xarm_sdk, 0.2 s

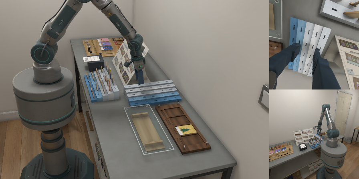R 563 -20 137, 13 15 -98, -14 98 13, 43. Base. Camera 331 -1513 974, 12 85 -52, 99 -12 3
arm.set_servo_cartesian([563.1, -20.4, 136.7, 172.6, 8.3, -172.7])
arm.set_gripper_position(402)
base.move(0.0, 0.0, 0.0)

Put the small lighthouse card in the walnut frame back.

arm.set_servo_cartesian([531.3, 43.8, 139.7, 172.3, 6.7, -172.8])
base.move(0.0, 0.1, 0.0)
